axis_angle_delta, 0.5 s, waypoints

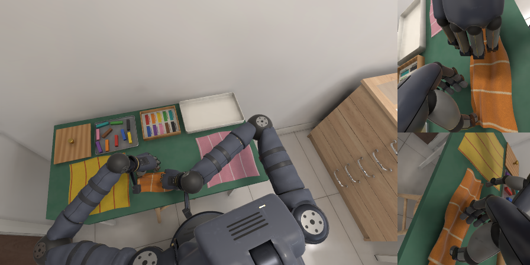R 344 104 54, 23 -27 -94, 34 92 -18, 50, tips 15 14 124, 21 80 126, 4 79 125, -13 80 121, -28 82 110. L 424 214 44, 2 20 -98, -28 94 19, 50, tips 15 -15 124, 21 -79 125, 4 -80 125, -13 -80 121, -27 -82 109. Base. Camera 110 106 924, 45 -16 -88, -28 -96 3

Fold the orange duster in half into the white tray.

right position: -0.7 1.3 -1.6; rotation: 0.01 -0.32 0.95 7.8; gripper: 5.1; thumb: 0.0 -0.1 0.0; index: 0.0 0.0 0.0; ring: 0.0 0.0 0.0; little: 0.0 0.0 0.0
left position: -0.2 -0.9 -1.1; rotation: -0.14 -0.08 -0.99 5.8; gripper: 5.0; thumb: 0.0 0.1 0.0; index: 0.0 0.0 0.0; middle: 0.0 0.0 0.0; ring: 0.0 0.0 0.0; little: 0.0 0.0 0.0
base: 0.0 0.0 0.0
